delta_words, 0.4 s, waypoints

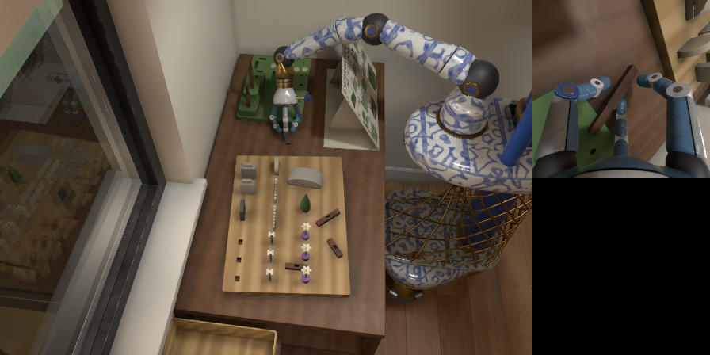R 25 1273 1186, 1 81 -59, -88 -27 -39, 41, tips 0 -26 146, 29 17 146, -23 13 147. Base. Camera 1299, -3 79 61, 100 4 0

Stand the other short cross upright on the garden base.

R close 16t500512500i500500500m511494500
